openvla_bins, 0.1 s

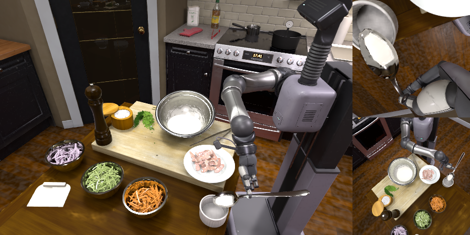R 216 223 685, -1 75 -66, 26 64 73, 0, tips 13 35 104, 14 44 105, 5 37 53, -8 36 47. Camera 1613, 1 -81 -59

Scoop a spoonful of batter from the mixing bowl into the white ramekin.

125 125 125 127 138 121 0 128 128 128 128 128 128 128 128 128 128 128 128
